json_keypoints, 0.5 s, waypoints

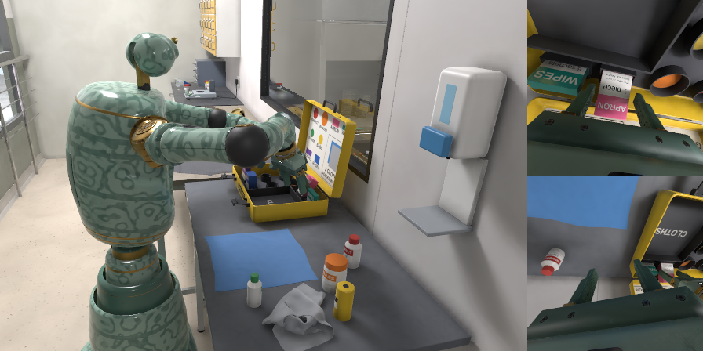R 484 -275 184, 35 8 -94, -21 98 0, 64. L 652 -46 77, 42 -6 -90, 16 99 1, 69. Base. Camera -55 -1226 663, 38 84 -38, 91 -40 3
{"right": {"points": [442.6, -284.5, 296.7, 492.9, -316.7, 184.3, 475.4, -234.1, 184.6]}, "left": {"points": [601.4, -38.8, 185.0, 659.4, -1.7, 77.1, 645.0, -89.4, 75.9]}, "base": [0.0, 0.0, 0.000]}

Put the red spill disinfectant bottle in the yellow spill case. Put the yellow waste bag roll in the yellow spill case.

{"right": {"points": [442.6, -284.5, 296.6, 492.9, -316.6, 184.3, 475.4, -234.0, 184.5]}, "left": {"points": [582.5, -30.6, 246.2, 639.9, 6.6, 138.0, 625.9, -81.2, 137.0]}}
